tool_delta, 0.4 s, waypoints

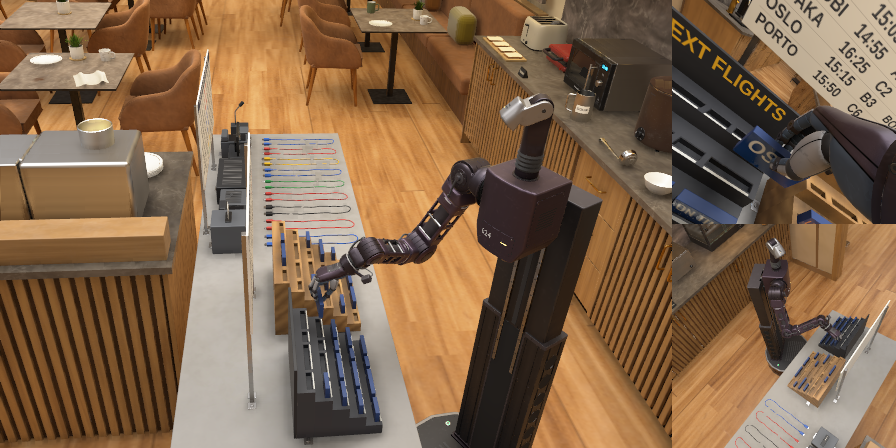R 0 1144 1387, -24 97 -7, -96 -25 -9, 8, tips 12 29 105, 21 50 105, 6 50 105, -9 36 47, -18 35 43. Base. Camera 1379, 2 54 84, 100 -4 0

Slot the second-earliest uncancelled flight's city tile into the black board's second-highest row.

R641485522502503500492t501511497i499495498m500495498r500500500l500500500 B500500500
